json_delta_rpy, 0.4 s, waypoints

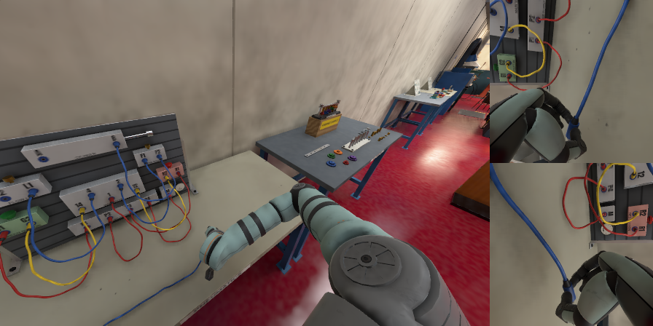R 426 -223 43, 9 -57 -82, 99 17 -1, 3, tips 15 27 90, 15 48 92, 5 36 57. L 388 251 41, 0 57 -82, -100 2 1, 3, tips 15 -28 90, 15 -49 91, 5 -37 58. Base. Head -38 31. Camera 106 -55 637, 64 -52 -57, -61 -79 5

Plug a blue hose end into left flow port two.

{"right": {"position": {"x": 17.2, "y": 39.8, "z": 88.6}, "rotation": {"roll": -0.3, "pitch": 2.9, "yaw": 18.9}, "grip": 0.00, "thumb": {"thumb_x": 1.0, "thumb_y": 5.0, "thumb_z": -2.0}, "index": {"index_x": 1.0, "index_y": -6.0, "index_z": -3.0}, "middle": {"middle_x": 0.0, "middle_y": 1.0, "middle_z": -3.6}}, "left": {"position": {"x": 26.4, "y": -11.5, "z": 84.8}, "rotation": {"roll": -1.3, "pitch": 2.6, "yaw": -21.2}, "grip": 0.00, "thumb": {"thumb_x": 0.9, "thumb_y": -7.0, "thumb_z": -2.9}, "index": {"index_x": 1.1, "index_y": 7.1, "index_z": -3.8}, "middle": {"middle_x": 0.0, "middle_y": 0.0, "middle_z": -3.0}}, "base": {"forward": -0.2, "left": 0.1, "turn_left": 0.0}}
